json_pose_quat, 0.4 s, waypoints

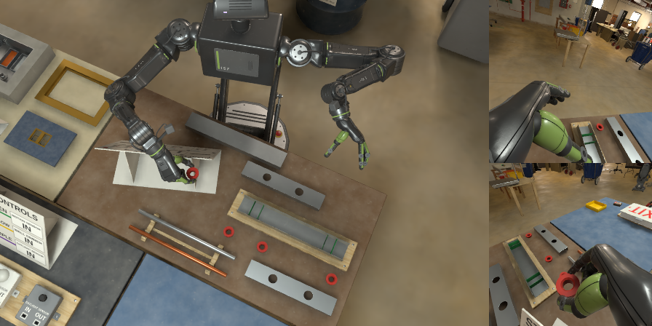R 541 -68 298, -22 58 -78, 94 33 -2, 23, tips 14 20 125, 15 72 125, 6 45 63, -10 43 56, -22 42 51. L 422 423 357, 78 -12 -62, -19 -98 -4, 96, tips 15 12 123, 21 -106 124, 4 -106 125, -13 -107 122, -28 -104 102. Base. Camera 1022 208 1710, -36 -7 -93, -19 98 0
{"right": {"position": [0.541, -0.068, 0.298], "rotation": [0.276, -0.547, -0.769, -0.183], "gripper": 0.023, "thumb": [0.014, 0.020, 0.125], "index": [0.015, 0.072, 0.125], "middle": [0.006, 0.045, 0.063], "ring": [-0.010, 0.043, 0.056], "little": [-0.022, 0.042, 0.051]}, "left": {"position": [0.422, 0.423, 0.357], "rotation": [0.023, 0.894, -0.095, 0.438], "gripper": 0.096, "thumb": [0.015, 0.012, 0.123], "index": [0.021, -0.106, 0.124], "middle": [0.004, -0.106, 0.125], "ring": [-0.013, -0.107, 0.122], "little": [-0.028, -0.104, 0.102]}, "base": [0.000, 0.000, 0.000]}

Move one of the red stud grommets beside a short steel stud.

{"right": {"rotation": [0.275, -0.548, -0.769, -0.182], "gripper": 0.008, "thumb": [0.015, 0.033, 0.123], "index": [0.016, 0.060, 0.123]}, "left": {"rotation": [0.024, 0.893, -0.096, 0.439]}, "base": [0.004, 0.099, 0.002]}
